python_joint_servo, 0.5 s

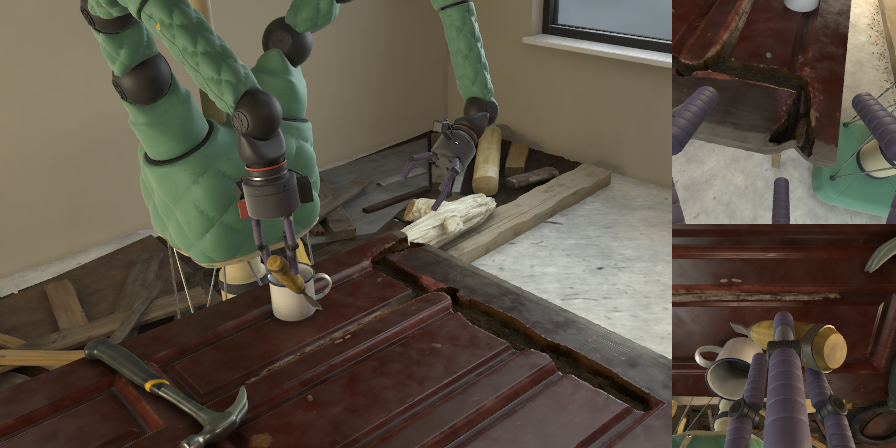R joints 3 22 30 81 -29 42 -16, 583 -221 995, 12 1 -99, 53 -84 6, 36. L joints 38 31 25 97 45 57 55, 436 228 927, 15 -86 -49, -81 -40 44, 102. Torso joints 289. Camera 1487 -764 1575, -73 52 -44, 61 79 -7
right.servo_j([0.051, 0.384, 0.517, 1.417, -0.504, 0.738, -0.279])
right.gripper.move(0.036)
left.servo_j([0.672, 0.538, 0.434, 1.685, 0.784, 0.998, 0.958])
left.gripper.move(0.102)
torso.move(0.289)

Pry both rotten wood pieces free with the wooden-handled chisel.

right.servo_j([-0.163, 0.225, 0.541, 1.537, -0.641, 0.721, -0.291])
right.gripper.move(0.000)
left.servo_j([0.701, 0.647, 0.424, 1.591, 0.736, 1.058, 0.930])
